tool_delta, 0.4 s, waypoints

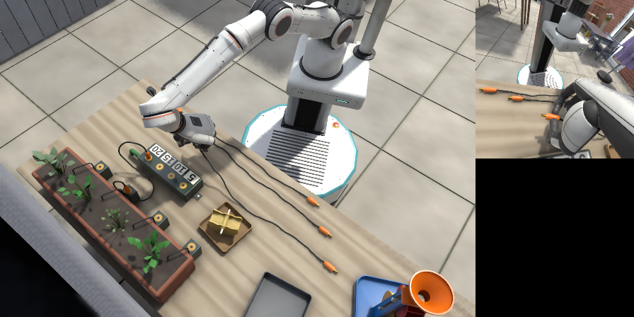R -139 1008 730, -20 98 10, 91 14 40, 0, tips 24 51 154, 29 80 156, 9 64 89, -14 61 80, -31 59 72. Base. Camera 1086, 1 83 55, 100 -1 0

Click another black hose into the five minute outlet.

R480493481503471519501t504526486i502476484m500500500r500500500l501500500 B500500500
